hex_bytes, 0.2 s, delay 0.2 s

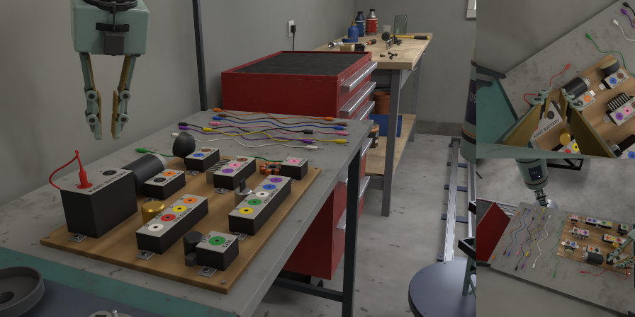R -266 225 831, -23 95 23, 91 12 39, 22. Base. Camera 397, -2 34 94, 100 5 0

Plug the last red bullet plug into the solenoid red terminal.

9E580C8E8744716A2CE09800800800
